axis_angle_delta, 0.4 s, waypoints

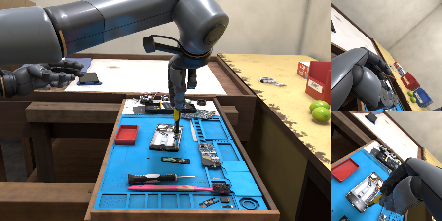R 745 -164 125, 3 7 -100, 31 95 8, 4, tips 16 35 123, 24 56 125, 6 54 125, -14 43 56. L 549 23 160, 89 -45 -2, -45 -89 -5, 43, tips 17 -17 124, 26 -76 125, 6 -76 125, -13 -40 67. Camera 451 -746 353, 39 85 -36, 91 -40 3

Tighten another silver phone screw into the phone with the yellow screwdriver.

right position: -0.1 0.1 -0.3; rotation: -0.01 0.01 -1.00 17.4; gripper: 0.0; thumb: 0.1 1.1 -0.3; index: 0.0 -0.7 -0.2; middle: 0.0 -0.4 -0.2; ring: 0.0 0.0 0.0
left position: 0.0 0.0 0.0; thumb: 0.0 0.0 0.0; index: 0.0 0.0 0.0; middle: 0.0 0.0 0.0; ring: 0.0 0.0 0.0
